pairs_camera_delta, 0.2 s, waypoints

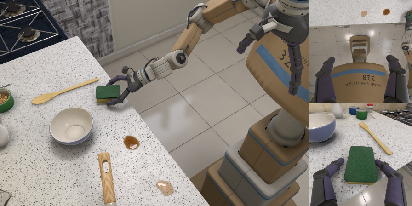R -178 -39 1140, -87 38 33, -11 -78 61, 76, tips 0 -50 147, 0 43 147. L 241 -77 621, -1 62 78, -56 -65 51, 126, tips 0 75 146, 0 -74 147. Camera 1805, 1 -62 -79

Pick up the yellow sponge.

R: position x=+0 y=+0 z=+0 grip=+12 thumb thumb_x=+0 thumb_y=-3 thumb_z=-1 index index_x=+0 index_y=+9 index_z=-1 | L: position x=+0 y=+0 z=+0 rotation rx=+0.0 ry=-0.1 rz=+0.0
